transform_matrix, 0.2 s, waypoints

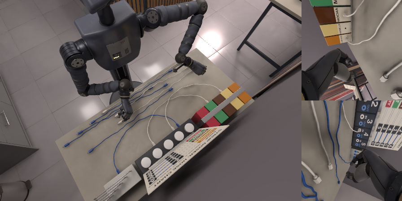R 367 -180 950, 21 -81 -54, 96 28 -5, 13, tips 15 27 124, 15 66 126, 7 44 74, -10 40 66, -22 39 60. L 347 493 951, -6 80 -59, -100 -3 6, 13, tips 15 -27 125, 16 -67 126, 7 -43 74, -10 -40 66, -22 -39 60. Base. Camera 718 -151 1937, -34 18 -92, 52 85 -2
right matrix: -0.194 0.959 0.207 0.367 0.511 0.279 -0.813 -0.180 -0.837 -0.052 -0.544 0.950; gripper: 0.013; thumb: 0.015 0.027 0.124; index: 0.015 0.066 0.126; middle: 0.007 0.044 0.074; ring: -0.010 0.040 0.066; little: -0.022 0.039 0.060
left matrix: -0.029 -0.998 -0.057 0.347 -0.594 -0.029 0.804 0.493 -0.804 0.057 -0.592 0.951; gripper: 0.013; thumb: 0.015 -0.027 0.125; index: 0.016 -0.067 0.126; middle: 0.007 -0.043 0.074; ring: -0.010 -0.040 0.066; little: -0.022 -0.039 0.060
base: 0.000 0.000 0.000

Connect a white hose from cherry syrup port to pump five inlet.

right matrix: -0.134 0.986 0.099 0.360 0.562 0.158 -0.812 -0.189 -0.816 -0.052 -0.576 0.937; thumb: 0.016 0.027 0.124; little: -0.021 0.039 0.060
left matrix: 0.009 -0.994 -0.106 0.312 -0.588 -0.091 0.804 0.490 -0.809 0.055 -0.585 0.937; ring: -0.010 -0.040 0.065; little: -0.021 -0.039 0.059
base: 0.000 0.000 -0.001
